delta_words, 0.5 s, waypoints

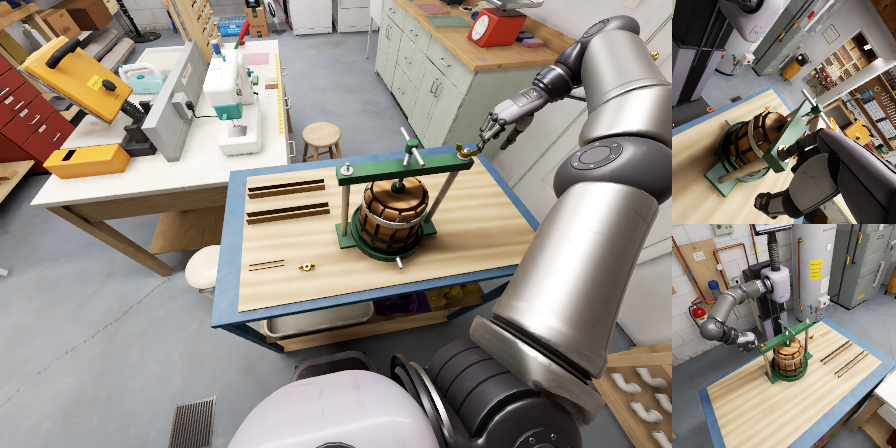R 340 319 419, 0 100 0, -98 0 -18, 31, tips 12 8 104, 13 67 106, 6 37 62, -8 34 55. Base. Head -10 56. Camera 1487, 0 83 56, 100 0 0

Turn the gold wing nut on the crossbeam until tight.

R left 29 up 15 cw 2 open 2t500500500i501505500m500500500r500500500 B500500500 E500500
